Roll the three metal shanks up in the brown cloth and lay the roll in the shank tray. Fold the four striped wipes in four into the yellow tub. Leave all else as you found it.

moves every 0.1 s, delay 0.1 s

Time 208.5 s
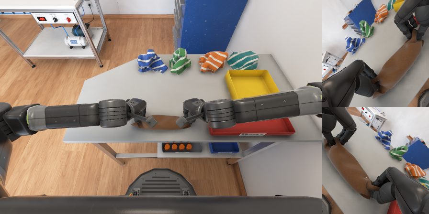C558 R531630318500600496471504596000t515534625i522549625m502549626r487547622l472549609e614558292 L482630318500600496469496405000t513463624i522451625m502454625r488453621l472412610e395582289 E500555

R502483501502498500500 L503484501502502500500
R503483501502498500500 L503483501502502500500
R503484501502497500500 L503483501502502500500e501490506
R503484501502497500500 L503484501502502500500
R504484501502498500500 L504485501502503500500
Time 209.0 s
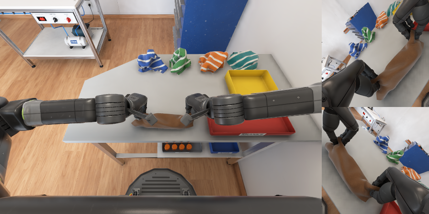C558 R532623319500600499467501594000t515534625i522549625m502549626r487547622l472549609e617554290 L483623319499600499466499406000t513463624i522451625m502454625r488453621l472412610e396579291 E500555

R506485502502498500500 L506485502
R507484502502498500500 L507484502502502500500
R509485503502498500500 L508484502502502500500
R509485503502498500500 L509484503502503500500
R510485503501498500500 L510485503
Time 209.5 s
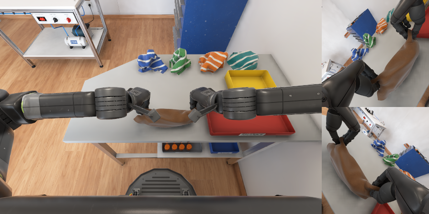C558 R535616320500600503464498593000t515534625i522549625m502549626r487547622l472549609e621550286 L486616320499600502463502407000t513463624i522451625m503454625r488453621l472412610e398576295 E500555

R509486503501498500500e508489489 L509487503501502500500
R508487502501498500500 L508488502502502500500
R507490501501498500500 L507490502
R506492501 L506491501501501500500
hold
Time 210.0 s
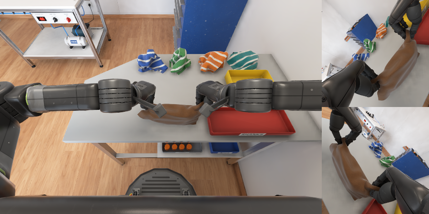C558 R540609322500600505460496592000t515534625i522549625m502549626r487547622l472549609e625545280 L491610322499600505460504409000t513463624i522451625m503454625r488453621l472412610e402574299 E500555

R501497500
hold
hold
hold
hold
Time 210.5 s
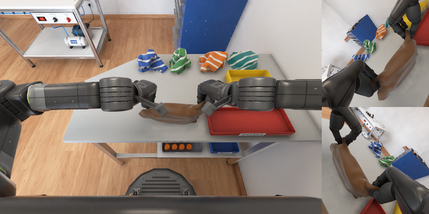C558 R541609322500600505460496592000t515534625i522549625m502549626r487547622l472549609e626545279 L492609322499600505459504409000t513463624i522451625m503454625r488453621l472412610e403573300 E500555

L499499499
hold
hold
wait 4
R502494500501499500500 L502494500500501500500
R506489501 L506489501
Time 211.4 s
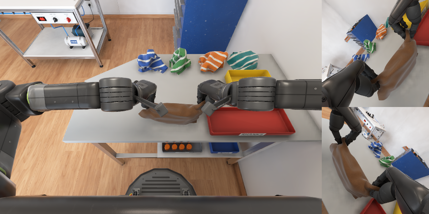C558 R541609322500600505460496592000t515534625i522549625m502549626r487547622l472549609e626545279 L492609322499600505459504409000t513463624i522451625m503454625r488453621l472412610e403573300 E500555

R511484503501498500500 L510484503501502500500
R514483503 L513483503501502500500e512489511
R516484504501498499500 L516484504501502500500
R516487504 L517487503501502500500
R517492504501498500500 L517491503
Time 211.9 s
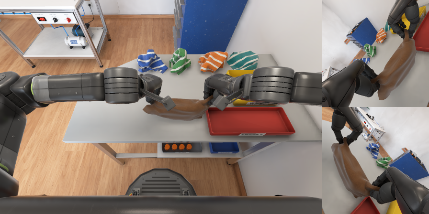C558 R546603324500600506458494591000t515534625i522549625m502549626r487547622l472549609e630542272 L497603324499600506457505410000t513463624i522451625m503454625r488453621l472412610e409570304 E500555

R518494503 L518494503501501500500
R520496503501499500500 L520496503501501499500
R522497503 L521497503501501499500
R523498503501499500500 L522497503501501500500
R524497503501499500500 L524498503501501500500
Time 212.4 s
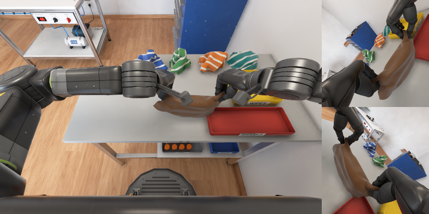C558 R556600326500600508456493590000t515534625i522549625m502549626r487547622l472549609e635543261 L507600326500600508455507411000t513463624i522451625m503454625r488453621l472412610e418569309 E500555

R525497503501499499500 L525498503501501500500
R526497503 L526498503501501500500e526496508
R527498503501499500500 L526498503501501500500
R527498503 L526498503
R527498503 L526498503501501499500
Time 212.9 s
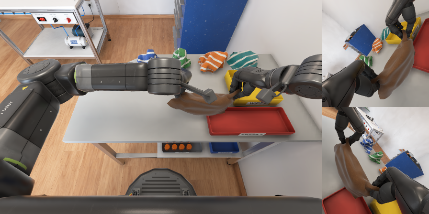C558 R570599328500600509454492589000t515534625i522549625m502549626r487547622l472549609e638546249 L521600328499600509453507412000t513463624i522451625m503454625r488453621l472412610e432568313 E500555

R526499503501500499500 L526498503
R525499502501499499500 L526498502501501500500
R525499502 L525499501501501500500
R525498502 L525499501
R526499502501500500500 L525499502e525495501
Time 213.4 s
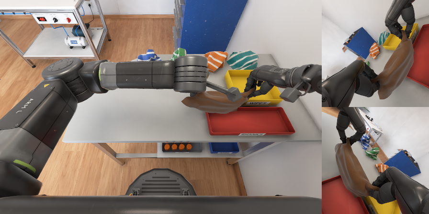C558 R583600329500599510453491588000t515534625i522549625m502549626r487547622l472549609e639548239 L534600330499599510452508413000t513463624i522451625m503454625r488453621l472412610e445568314 E500555

R526499502 L526499502501501499500e525487502
R527500501501499500500 L526500502e524481502
R526500501 L526500501501501500500e525479501
R526500501 L526500501e526481499
R525501502 L525500501e526488497
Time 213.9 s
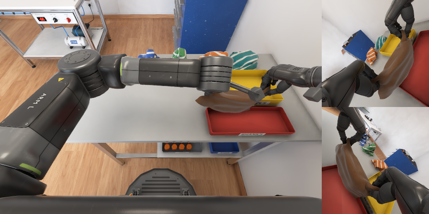C558 R597600330500599512453490587000t515534625i522549625m502549626r487547622l472549609e639549233 L548600331499599511451509413000t513463624i522451625m503454625r488453621l472412610e457561315 E500555

R524500502 L524500501e524494496
R523501501 L522501501501500499500
R521501501501500499500 L521502501
R520503501 L519503501
R519505501 L518505501
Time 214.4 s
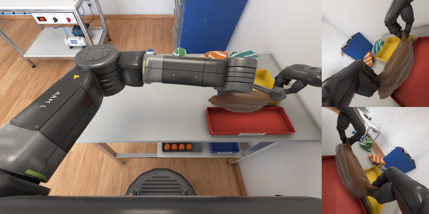C558 R609601331500599512453489587000t515534625i522549625m502549626r487547622l472549609e639550230 L560601332499599512451510413000t513463624i522451625m503454625r488453621l472412610e468558313 E500555

R518507501 L517507501
R516509501 L517509500
R513509501 L513509500
R510507500 L510507500
R505503500 L504504500
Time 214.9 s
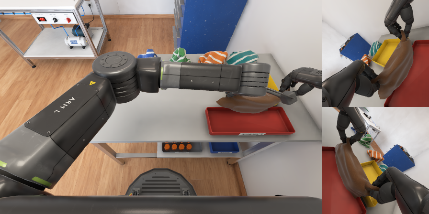C558 R618605332500599512453489587000t515534625i522549625m502549626r487547622l472549609e639550230 L569605332499599512451510413000t513463624i522451625m503454625r488453621l472412610e477561309 E500555

hold
R499499499
hold
hold
hold
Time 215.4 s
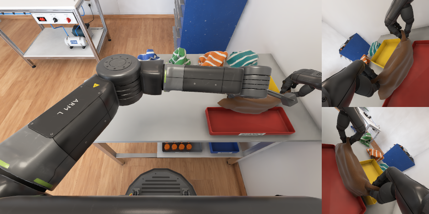C558 R620607332500599512453489587000t515534625i522549625m502549626r487547622l472549609e639550230 L571607332500599512451510413000t513463624i522451625m503454625r488453621l472412610e478561308 E500555

hold
R497498500
hold
hold
R499498499
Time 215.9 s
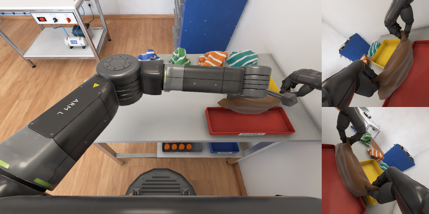C558 R620607332500599512453489587000t515534625i522549625m502549626r487547622l472549609e639550230 L571607332500599512451510413000t513463624i522451625m503454625r488453621l472412610e478561308 E500555

hold
hold
R499501498 L499501499
R499504497499499500500 L499504497
R499507495 L499508495499501500500
R499509494499500500500 L499510493
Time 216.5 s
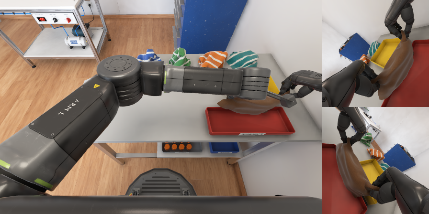C558 R620608332500599512452490587000t515534625i522549625m502549626r487547622l472549609e639550230 L571608332500599512451510413000t513463624i522451625m503454625r488453621l472412610e478562308 E500555

R499510492499500500500e499504496 L499511493498500500500
R499510491499500500500e500505495 L499510491e503503498
R499510490498500500500 L499510490498500500500
R499509489 L499509489
R498511488498500500500 L498511488498500500500e502515495
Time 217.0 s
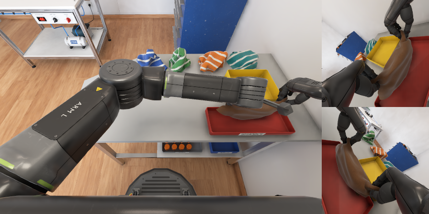C558 R620614327500600509452492587000t515534625i522549625m502549626r487547622l472549609e638551228 L571614328499600509451508413000t513463624i522451625m503454625r488453621l472412610e479564308 E500555

R499510488498500500500 L499510488498500500500e502519493
R499511488497500500500 L499511488497500500500e502517494
R499511488 L499511488
R498510489498500500500 L499511489498500500500
R499509490498500500500 L499510489498500500500
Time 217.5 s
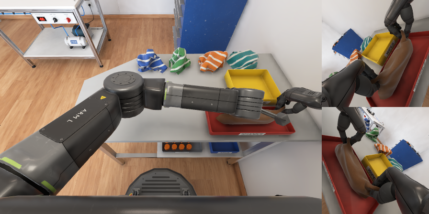C558 R620620321500600506452495588000t515534625i522549625m502549626r487547622l472549609e638551225 L571620322499600506451505413000t513463624i522451625m503454625r488453621l472412610e479572306 E500555

R499510490497500500500 L498511490497500500500
R499511490 L499510491e501512494
R499510491498500500500 L499510492498500499500e501516492
R499509492498500499500 L499510491497500499500e501515492
R499507493498500499500 L498508493e502510495
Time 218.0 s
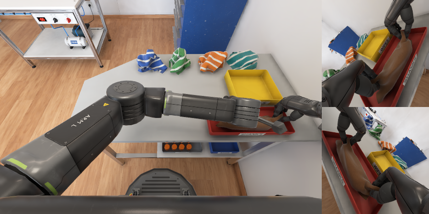C558 R620626317500600502452498588000t515534625i522549625m502549626r487547622l472549609e638552223 L571627317500600502451502413000t513463624i522451625m503454625r488453621l472412610e479578303 E500555

R498506495498500500500 L498506495
R499503497 L499503498
hold
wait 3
Rt503528488i498486494m503494496r500503500l500503500 Lt505476490i498513494m502504497r499496501
R499499500t501511495i500504500m502506498r500511501l499510501 L499500500t504493497i499495501m501491500r499491501l500507501
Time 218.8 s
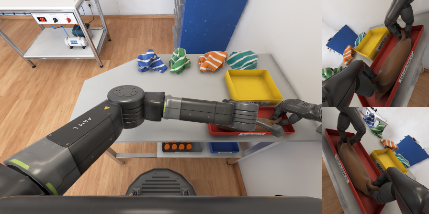C558 R620629315500600500452500588000t515534625i522549625m502549626r487547622l472549609e638552223 L571629315500600500451500413000t513463624i522451625m502454625r488453621l472412610e479580302 E500555

Rt500494499i500516500m501514499r500524502l499520501 Lt503510500i499481501m501481500r500481500l501514500
Rt500488500i500518499m501516499r500517500l500520500 Lt502516501i497477501m501482500r500480500l502513499
Rt500483502i499519499m501516500r501509499l501512499 Lt501518502i498481499m501485499r500487500l500506498
Rt500491501i500509500m500509500r500504498l501506499 Lt500508501i498493499m500492500r500493500l499499499
Rt500498500i500502500 Li499500499m500496500l499501500
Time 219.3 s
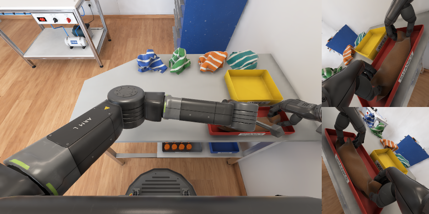C558 R620629315500600500452500588027t515525624i521568625m504566625r487568622l472570610e638552223 L571629315500600500451500413029t515475624i522430626m504433625r487432622l473426609e479580302 E500555

Lt500499500
Ri500499500r500501500
R499500500
L499500500
hold
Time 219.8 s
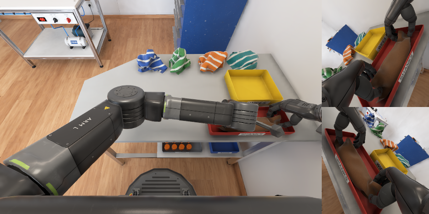C558 R620629315500600500452500588032t515523624i521571625m504570625r487571621l472572609e638552223 L571629315500600500451500413032t515477624i521429625m504430625r487429622l472427609e479580302 E500555

hold
R498500500
L499500499
hold
L499500500
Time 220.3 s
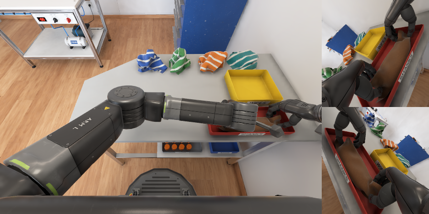C558 R620629315500600500452500588032t515523624i521570625m504570625r487571621l472572609e638551224 L571630315500600500451500413032t515477624i521429625m504430625r487429622l472427609e479581302 E500555

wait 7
R499492500 L498492500
R499484500 L498484500
R499480500 L499480500
R499481499e498504493 L499481500
R499481500 L500481500
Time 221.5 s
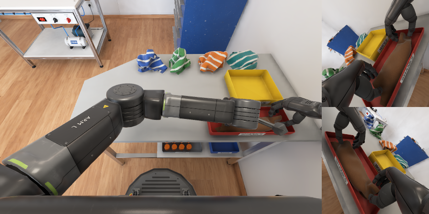C558 R620625315500600500452500588032t515523624i521570625m504570625r487571621l472572609e638552222 L571625315500600500451500413032t515477624i521429625m504430625r487429622l472427609e479579303 E500555

R499482500 L499482500
R498488500 L499487500
R499494500
R499498500
hold
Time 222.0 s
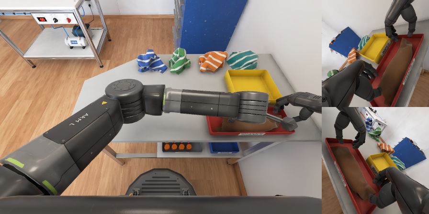C558 R620618315500600500452500588032t515523624i521570625m504570625r487571621l472572609e637553220 L571618315500600500451500413032t515477624i521429625m504430625r487429622l472427609e479576304 E500555

hold
hold
hold
R499500501
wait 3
R495491501 L495492502
